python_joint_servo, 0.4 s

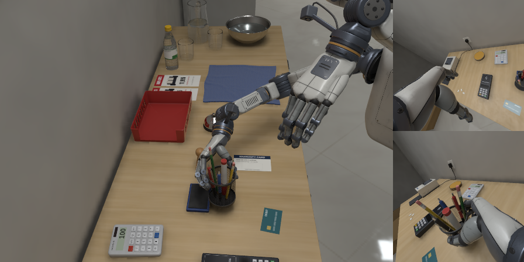R joints 17 52 -11 84 96 -41 21, 537 -261 108, 24 82 -52, 96 -28 -1, 72, tips 15 6 125, 20 92 126, 4 94 125, -13 90 121, -27 90 109. L joints 122 -2 -72 42 73 -98 43, 531 -22 448, 0 0 -100, -100 0 0, 96, tips 15 12 123, 21 -106 124, 4 -106 125, -13 -107 122, -28 -104 102. Torso joints 647. Camera 1027 299 888, -46 -63 -63, -78 63 -5
right.servo_j([0.290, 0.903, -0.199, 1.475, 1.681, -0.712, 0.371])
right.gripper.move(0.072)
right.move_thumb(0.015, 0.006, 0.125)
right.move_index(0.020, 0.092, 0.126)
right.move_middle(0.004, 0.094, 0.125)
right.move_ring(-0.013, 0.090, 0.121)
right.move_little(-0.027, 0.090, 0.109)
left.servo_j([2.133, -0.043, -1.263, 0.740, 1.282, -1.716, 0.750])
left.gripper.move(0.096)
left.move_thumb(0.015, 0.012, 0.123)
left.move_index(0.021, -0.106, 0.124)
left.move_middle(0.004, -0.106, 0.125)
left.move_ring(-0.013, -0.107, 0.122)
left.move_little(-0.028, -0.104, 0.102)
torso.move(0.647)

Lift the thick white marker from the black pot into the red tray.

right.servo_j([0.299, 0.859, -0.223, 1.469, 1.689, -0.737, 0.313])
right.gripper.move(0.057)
right.move_thumb(0.016, 0.031, 0.123)
right.move_index(0.021, 0.078, 0.127)
right.move_middle(0.004, 0.085, 0.125)
right.move_ring(-0.012, 0.087, 0.121)
left.servo_j([2.133, -0.042, -1.263, 0.742, 1.282, -1.716, 0.750])
